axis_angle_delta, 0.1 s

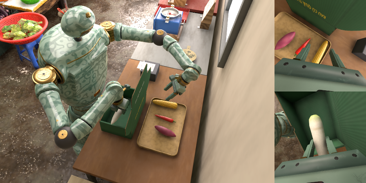R 393 -76 152, -3 17 -98, 99 14 0, 36. L 550 177 144, -45 -32 -83, -59 81 1, 66. Base. Camera 833 -602 1113, -34 55 -76, 84 54 1

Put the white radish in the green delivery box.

right position: -0.3 5.9 -0.4; rotation: 0.33 -0.03 0.94 4.8; gripper: 3.1
left position: 0.0 0.0 0.0
base: 0.0 0.0 0.0
